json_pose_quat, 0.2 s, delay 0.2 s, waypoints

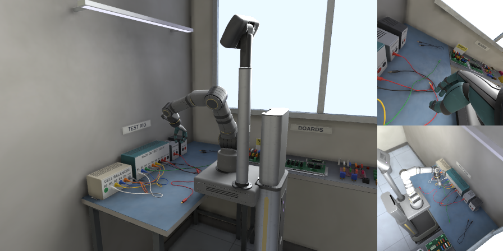R 379 -3 226, 21 7 -97, -46 -87 -16, 20, tips 12 23 105, 18 55 106, 3 55 105. Base. Camera -379 1133 625, 51 -83 -22, -86 -51 -2
{"arm": {"position": [0.379, -0.003, 0.226], "rotation": [0.061, -0.963, 0.243, -0.095], "gripper": 0.020, "thumb": [0.012, 0.023, 0.105], "index": [0.018, 0.055, 0.106], "middle": [0.003, 0.055, 0.105]}, "base": [0.000, 0.000, 0.000]}

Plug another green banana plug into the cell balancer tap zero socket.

{"arm": {"position": [0.404, -0.052, 0.282], "rotation": [0.194, -0.892, 0.370, -0.171], "thumb": [0.013, 0.023, 0.105], "index": [0.017, 0.055, 0.106], "middle": [0.003, 0.056, 0.105]}}
